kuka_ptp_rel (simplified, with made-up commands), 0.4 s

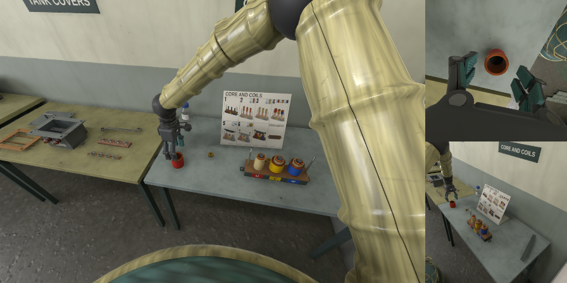R joints 129 -14 47 94 -39 -48 -19, 615 273 97, 0 -1 -100, -100 1 0, 79. Torso joints 475. Base. Camera 132 15 641, 72 13 -68, 18 -98 0

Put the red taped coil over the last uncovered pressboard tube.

PTP_REL {A1 -0.93, A2 -0.84, A3 -0.82, A4 -0.09, A5 -0.36, A6 1.23, A7 0.36}
